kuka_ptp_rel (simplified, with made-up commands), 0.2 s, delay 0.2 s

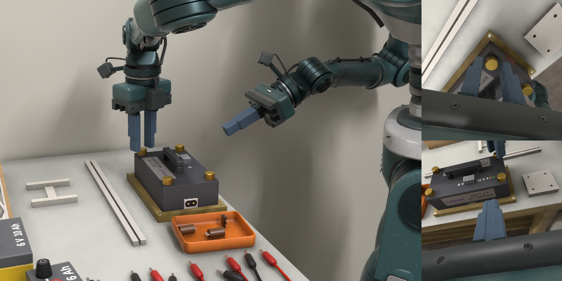R joints 7 30 -60 119 -9 -38 33, 363 27 104, 63 62 -46, 70 -71 1, 0. L joints 73 28 -97 80 -103 72 -144, 503 132 83, 1 -1 -100, -32 -95 1, 26. Torso joints 511. Base. Camera -40 1138 451, 35 -89 -30, -93 -38 3

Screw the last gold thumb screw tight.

R: PTP_REL {A1 0.05, A2 0.00, A3 -0.01, A4 0.05, A5 0.06, A6 -0.08, A7 -0.02}
R: GRIP(0.1)
L: PTP_REL {A1 0.41, A2 0.29, A3 0.15, A4 0.58, A5 0.22, A6 0.44, A7 0.16}
